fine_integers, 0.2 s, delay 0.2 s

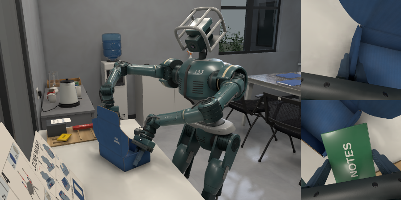R 496 -236 107, 9 14 -99, 81 -59 -1, 92. L 534 40 30, 57 0 -82, 0 -100 0, 9. Base. Camera 1189 972 635, -61 -75 -26, -77 64 -2
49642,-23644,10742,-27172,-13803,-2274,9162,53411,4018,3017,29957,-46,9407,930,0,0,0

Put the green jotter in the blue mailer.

49944,-13511,11309,-21621,-20867,-1815,8570,53403,4016,3032,29928,-37,9402,637,-5,17,0
